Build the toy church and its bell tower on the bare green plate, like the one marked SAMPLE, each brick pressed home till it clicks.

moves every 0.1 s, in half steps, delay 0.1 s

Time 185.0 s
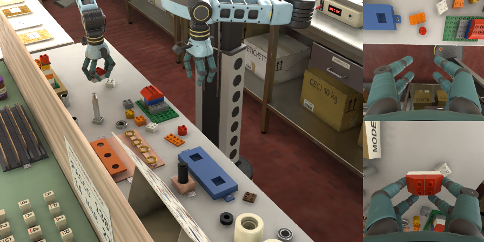C534 R426704619500600500570500572058t518464631i519539631m481517628r481482628e408628688 L516674562500600500449500586039t519528631i519472631m481472631r481528631e593628575

Ri500474495m500493497 B511561500
Ri500475496m500496499r500504499 B511559501
Rt500514498i500477496m500501501r500499501 B510556501
Rt500513498i500479497m500504502r500496502 B509552501
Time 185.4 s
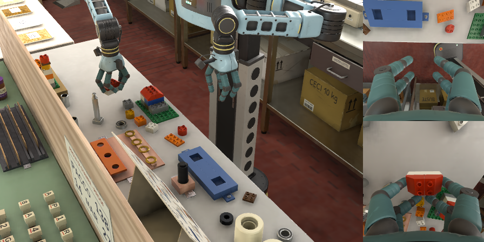C534 R441704597500600500570500572058t518465631i519539631m481511626r481489626e424628666 L532674539500600500449500586039t519528631i519472631m481472631r481528631e608627553

Rt500511499i500481497m500505502r500495502 B509547500
Ri500483498m500505502r500495502 B508541500
Rt500510499r500496501 B506535500
Rt500512498i500481497m500501500r500499500 B505529500
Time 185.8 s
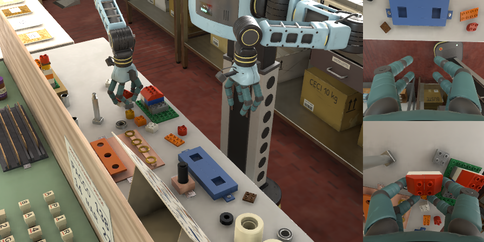C534 R452704582500600500570500572058t518464631i519539631m481515628r481484628e432628654 L542674524500600500449500586039t519528631i519472631m481472631r481528631e616627541

Rt500513498i500480497m500498499r500502499 B504522500
Ri500479497m500497499r500503499 B503514500
B501507500
hold
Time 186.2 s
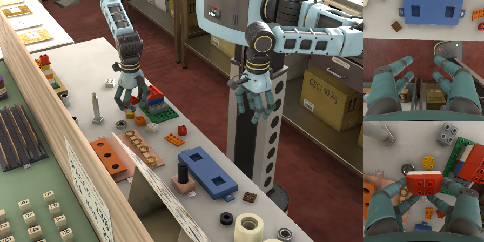C534 R458704573500600500570500572058t518465631i519539631m481515628r481484628e438628645 L548674516500600500449500586039t519528631i519472631m481472631r481528631e622627532

hold
Ri500480497m500501500r500499500
hold
hold
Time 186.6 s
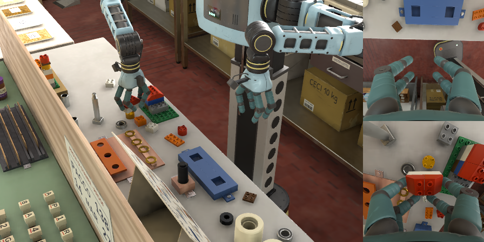C534 R458704574500600500570500572058t518465631i519539631m481514627r481485628e438628645 L548674516500600500449500586039t519528631i519472631m481472631r481528631e623627532

hold
hold
hold
R504480505500504500500
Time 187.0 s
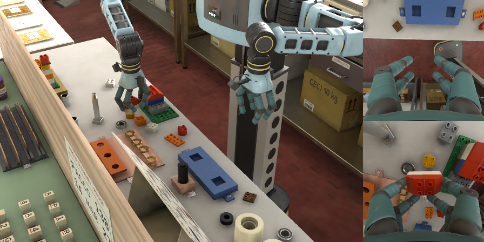C534 R458704573500600500570500572058t518465631i519539631m481515627r481484628e438628645 L548674516500600500449500586039t519528631i519472631m481472631r481528631e623627532

R514462508500510500500
R540456521500518500500
R569466536500522500500
R588484546500524500500
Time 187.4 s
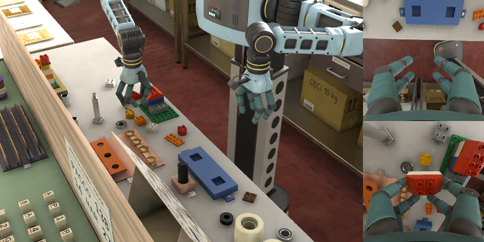C534 R462698575500600500575500566058t518465631i519539631m481515627r481484628e438625646 L548674516500600500449500586039t519528631i519472631m481472631r481528631e623628532

R592504548500524500500
R578528543501524498500
R558546533501520498500
R534548519501516498500
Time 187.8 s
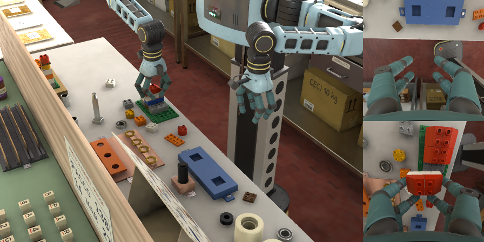C534 R478700583499600500584501554058t518465631i519539631m481515627r481484628e438626645 L548674516500600500449500586039t519528631i519472631m481472631r481528631e623628532

R515540509
R504526505498504499500
R500510503498502499500
hold
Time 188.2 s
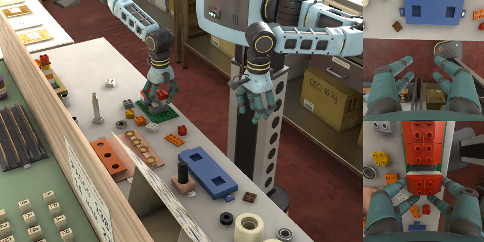C534 R480706584500600500587500549058t518465631i519539631m481515627r481484628e438629645 L548674516500600500449500586039t519528631i519472631m481472631r481528631e623627532

hold
hold
R500500503
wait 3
R495504514498498499500
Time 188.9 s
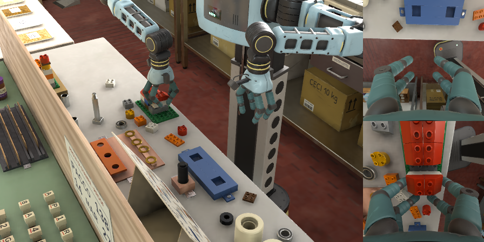C534 R480707584500600500587500549058t518465631i519539631m481515627r481484628e438629645 L548674516500600500449500586039t519528631i519472631m481472631r481528631e623627532

R488508521
R487512523498498499500
R489510517
R495508509
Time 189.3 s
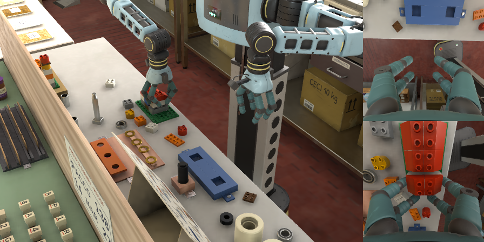C534 R479708587501600499587500550058t518465631i519539631m481515627r481484628e437630648 L548674516500600500449500586039t519528631i519472631m481472631r481528631e623627532

R498506506
R500506503
R500506503
R500510503
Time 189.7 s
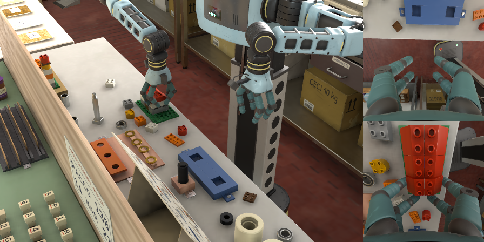C534 R478710588501600499587500550058t518465631i519539631m481515627r481484628e437631648 L548674516500600500449500586039t519528631i519472631m481472631r481528631e623627532

R499514504
R499518504e502500494
R499522504e502502494
R500520503e501508498
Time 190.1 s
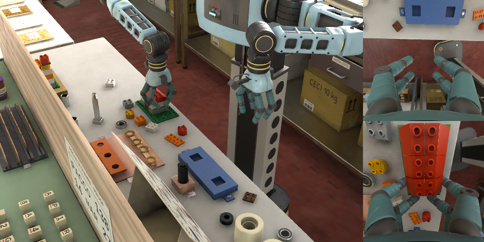C534 R478711588501600499587500550058t518465631i519539631m481515627r481484628e437631648 L549674516500600500449500586039t519528631i519472631m481472631r481528631e623628532

R502514501e502510497 Le498498499
hold
hold
hold
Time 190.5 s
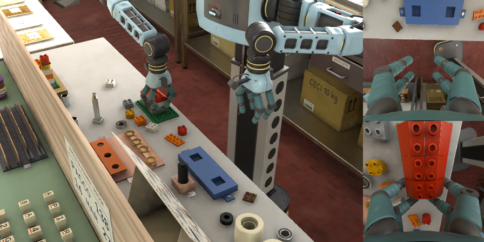C534 R478712588501600499587500550058t518465630i519539631m481515627r481484628e437631647 L548674516500600500449500586039t519528631i519472631m481472631r481528631e623627532

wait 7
R500504503
R500500503500500500500t500509499i500485498
R500498503t500503500i500495500
Rt500499500i500501500m500501500r500499500
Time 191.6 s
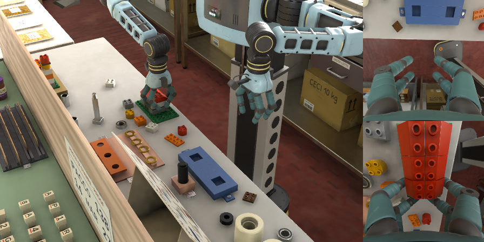C534 R478712588500600500586500550059t518465630i519539631m481515627r481484628e437631647 L548674516500600500449500586039t519528631i519472631m481472631r481528631e623628532

Rt500497500i500503500m500503500r500497500
Rt500495500i500505500m500506501r500494501
Rt500489500i500510500m500522503r500478503
R500500503t500493500i500506500m500523503r500478503
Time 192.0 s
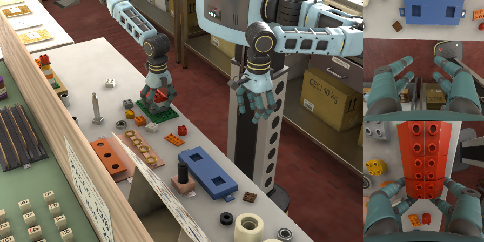C534 R478712588500600500587500550067t518460631i519543631m481519628r481480628e437631647 L548674516500600500449500586039t519528631i519472631m481472631r481528631e623628532

Rt500499500i500500501m500519502r500482502
Ri500495500r500490500
Ri500495500m500505500r500495500
R500498503m500503500
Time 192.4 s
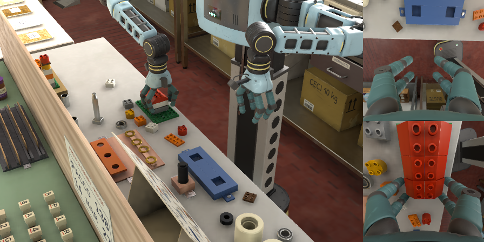C534 R478712588500600500587500550071t518457631i519544631m481540631r481459631e437631647 L548674516500600500449500586039t519528631i519472631m481472631r481528631e623628532

R500488503
R500480503t500507500i500494500m500493500r500507500
R500482503t500513500i500488500m500488500r500512500
Ri500488500
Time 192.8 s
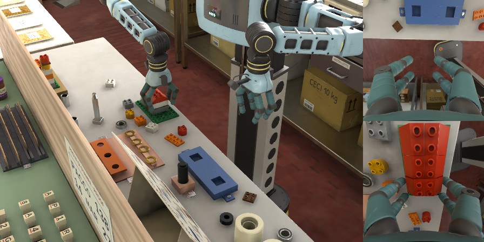C534 R478710588500600499587500550061t518463631i519539631m481536631r481464631e437630648 L548674516500600500449500586039t519528631i519472631m481472631r481528631e623628532

Rt500506500i500488499m500490499r500510499
Rt500517497i500470494m500476494r500524494
Rt500528492i500454484m500463485r500537485
Rt500529491i500454483m500468485r500532485
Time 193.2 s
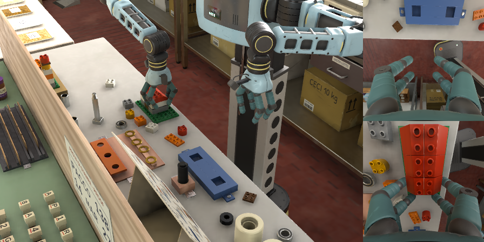C534 R478710588501600500587500550057t518465631i519538631m481512626r481488626e437630648 L548674516500600500449500586039t519528631i519472631m481472631r481528631e623628532

R500496503t500532490i500453482m500481490r500519490
R500494503498500499500t500526494i500460488m500496499r500504499
R500494503t500521496i500468492m500503502r500498502
Rt500517498i500473495m500507504r500493504
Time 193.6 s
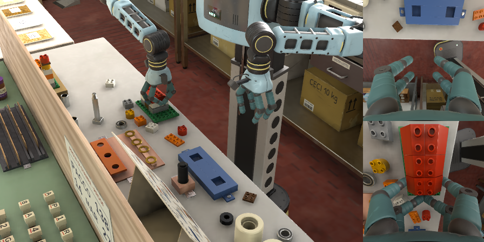C534 R478709588501600499587500550057t518465631i519538631m481507624r481493624e437629648 L548674516500600500449500586039t519528631i519472631m481472631r481528631e623628532

Rt500514498i500477496m500510504r500490504
R499500502t500513499i500480497m500510504r500490504
R499502502t500512498i500481497m500508502r500492502
R500504503t500513499i500480497m500503501r500497501
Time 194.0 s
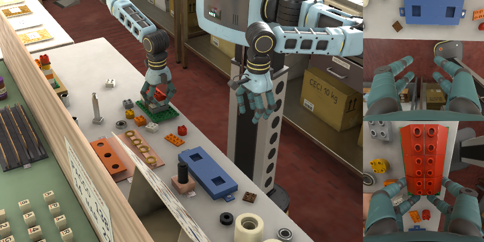C534 R478709588501600499587500550058t518464631i519538631m481516628r481484628e437629648 L548674516500600500449500586039t519528631i519472631m481472631r481528631e623628532

R500510503t500516498i500476496m500497499r500503499
R500514503t500519497i500472494m500492497r500507497
R500516503t500519496i500471494m500492497r500508497
R500520503i500472494m500496498r500504498
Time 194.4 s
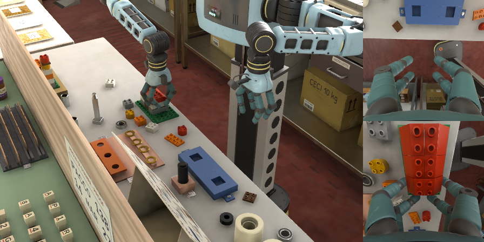C534 R478710588501600499587500550057t518465631i519538631m481513627r481487627e437630648 L548674516500600500449500586039t519528631i519472631m481472631r481528631e623628532

R500520503t500517497i500474495m500501500r500499500
R500520503t500515498i500477496m500504502r500496502
Rt500514498i500478496m500506502r500494502
Ri500479497m500505502
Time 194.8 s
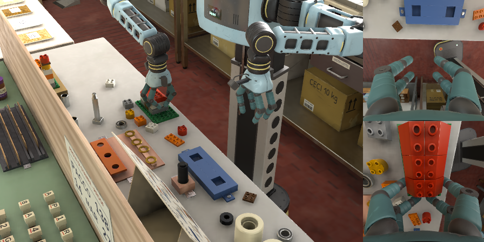C534 R478711587500600500586500550058t518465631i519539631m481513627r481487627e437631647 L548674516500600500449500586039t519528631i519472631m481472631r481528631e623628532

Rt500513499
Rt500514498i500477497m500499500r500500501
Rt500515498i500476496r500502499
Rt500516498i500475496m500497499r500503499
hold
Rr500501500
Rt500515498i500476496m500501500
hold
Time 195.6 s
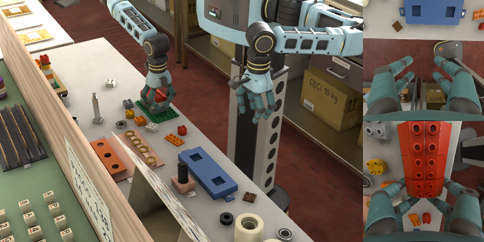C534 R478712587500600499587500550058t518465631i519539631m481515628r481486628e437631647 L548674516500600500449500586039t519528631i519472631m481472631r481528631e623628532

Rt500512499i500481498r500499500
R501506506t500505500i500493500m500499500
R499502504t500499500i500501500m500500499
R499498504t500497500i500503500m500502500r500497500
R500496503t500496500i500505500m500505501r500495501
R502492504t500488500i500512500m500524503r500476503
R502490504t500491500i500509500m500525503r500476503
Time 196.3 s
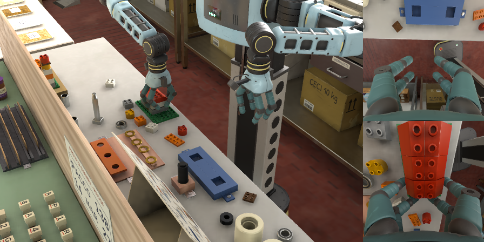C534 R478712588501600499587500550064t518462631i519542631m481516628r481483628e437631648 L548674516500600500449500586039t519528631i519472631m481472631r481528631e623628532

R500480503t500498500i500503500m500521502r500479502
R500466503i500495500m500512501
R500456503492500497500r500494500
R499452504485500493500t500505500m500494500r500506500
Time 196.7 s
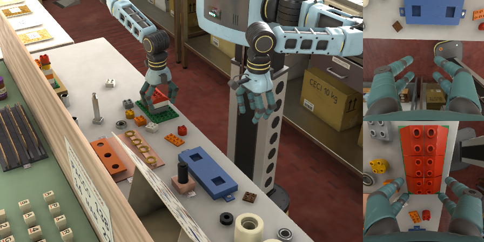C534 R478707588501600499587500550075t518456631i519547631m481542631r481459631e436629650 L548674516500600500449500586039t519528631i519472631m481472631r481528631e623628532

R501464506477500487500t500512500i500488500m500488500r500512500
R501480506474500485500t500512500i500488500m500488500r500512500
R501494506479500488500t500506500i500488500m500495500r500505500
Rt500505500i500495500m500496500r500504500
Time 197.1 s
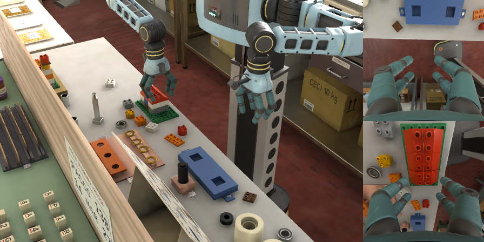C534 R479701588507599487587500550056t518466631i519538631m481533631r481467631e434628657 L548674516500600500449500586039t519528631i519472631m481472631r481528631e623628532

Ri500495500r500502500
Rt500505499i500494499m500492499r500507499
Rt500503500i500497500m500497500r500503500
Rt500507499i500490498m500490498r500510498
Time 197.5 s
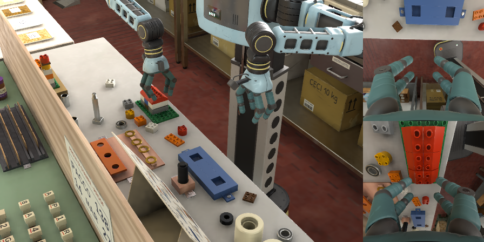C534 R479701588510598482587500550044t518471631i519531631m481529631r481471631e434629661 L548674516500600500449500586039t519528631i519472631m481472631r481528631e623628532

Rt500500501i500499500m500501500r500499500
hold
R500504503r500496501
R500510503
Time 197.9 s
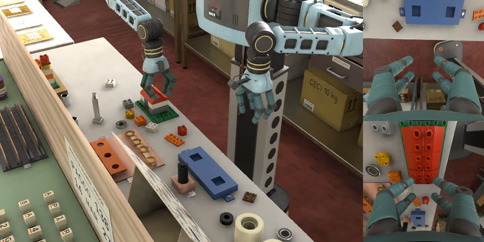C534 R479701588510598482587500550037t518473631i519526630m481525631r481474630e434629661 L548674516500600500449500586039t519528631i519472631m481472631r481528631e623628532

R500516503
R500520503
R500524503e501508496
R500528503e502504491
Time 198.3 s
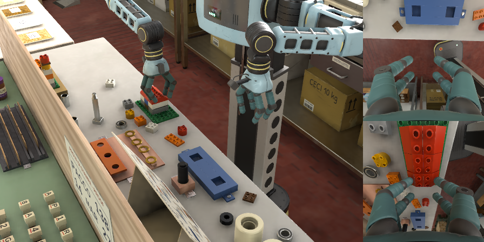C534 R479704588510598482587500550040t518472631i519528631m481527631r481472631e434630660 L548674516500600500449500586039t519528631i519472631m481472631r481528631e623627532

R500530503i500499501e501510496
R500526503t501503500e502514494
R499522502t501503500e500514500
R500520503t501504500i500497501e500512500
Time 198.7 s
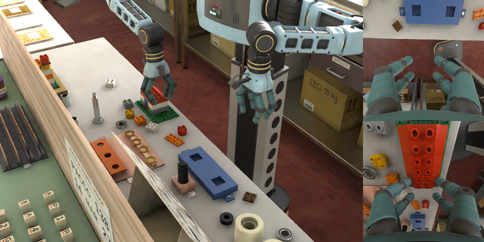C534 R479706588509598482587501550044t518470631i519530630m481527631r481472631e434630659 L549674516500600500449500586039t519528631i519472631m481472631r481528631e623627532

R500508503i500496501e500502500
R500492503
R500482503t501505500i500495501
R500474503
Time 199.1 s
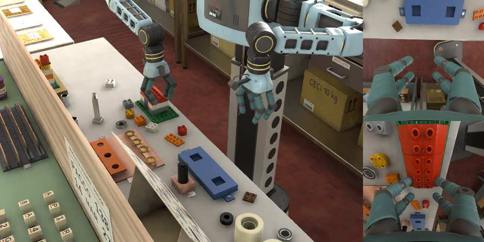C534 R479705588509598483587501550043t519471631i519530631m481527631r481472631e434630659 L548674516500600500449500586039t519528631i519472631m481472631r481528631e622628532

R502478504t500503500
Rt499499500i500500499
Rt499498500i500502499
hold
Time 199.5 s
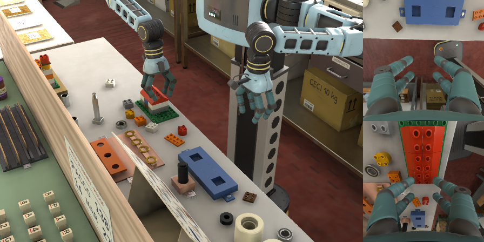C534 R479702588510598482587501550035t519475631i519525631m481527631r481472631e434628660 L548674516500600500449500586039t519528631i519472631m481472631r481528631e623628532

hold
Rt500499500i500501500
hold
R500498503 L500498503500498500500t500503500i500498500m500497500r500503500
R500496503 L499500504500492500500
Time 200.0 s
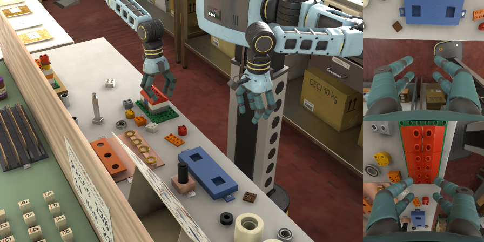C534 R479702588510598482587500550039t518472631i519527631m481527631r481472631e434628660 L548674516500600500449500586040t519528631i519472631m481472631r481528631e623628532

R499490502500498500500t500497500i500503500m500503500r500497500 L499500504500484500500t500502500r500502500
R498482503500490500500 L498500506500476500500
R491476508500478500500 L498498506500470500500
R481476515500464500500r500499500 L497498508498466499500
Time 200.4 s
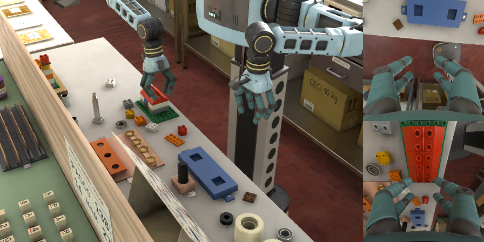C534 R479700588510598482586500552043t518470631i519529631m481529631r481471631e434628661 L548674516500600500442500581043t519530631i519470631m481470631r481530631e622628532

R470480519500450500500 L497498508498466499500
R459484524498440499500 L497498508500466500500
R455490526500436500500 L497498508500468500500
R452496529500434500500 L497500508500468500500
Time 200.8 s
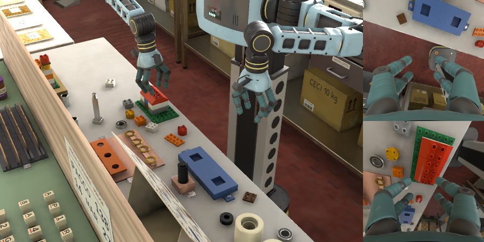C534 R473696591516598486564500577045t518470631i519530631m481530631r481470631e433627668 L547674517500600500424500565044t519530631i519470631m481470631r481530631e622628531

R452500529500434500500 L496500505500468500500
R449502529500434500500e500498520 L496500505500466500500
R449504529500434500500 L496498505500466500500
R451510527500434500500 L495498506500466500500
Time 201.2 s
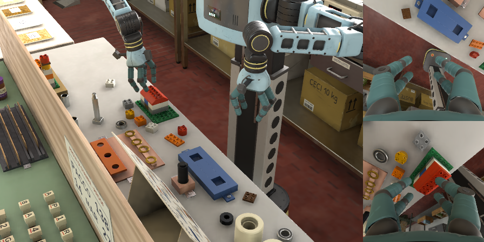C534 R465696596520598493532500595045t518470631i519530631m481530631r481470631e433627672 L547674517500600500413500550044t519530631i519470631m481470631r481530631e621628531

R453518527500434500500 L496500505500468500500
R458528525499436502500 L495498504500468500500
R466534521499438502500 L495498504498468499500
R476538517500446503500 L495498504498466499500
